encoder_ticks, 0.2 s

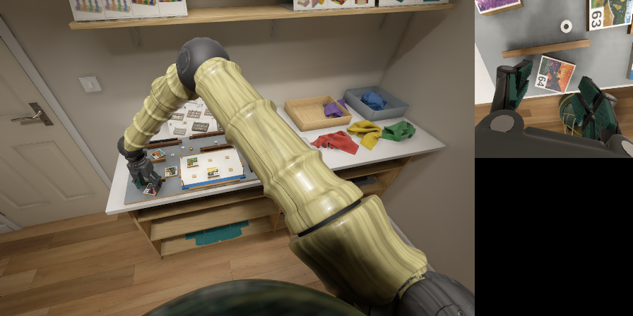R joints 108 -6 30 76 138 43 83, 820 90 915, 0 0 -100, -57 -82 0, 73. Torso joints 798. Base. Head -24 44. Camera 125 -34 1650, 66 -29 -70, -41 -91 0
3281,1985,2393,2908,3621,2539,2996,73,798,0,0,2048,1776,2551

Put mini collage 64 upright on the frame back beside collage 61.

3281,1985,2391,2910,3620,2534,2996,73,799,0,0,2048,1777,2551
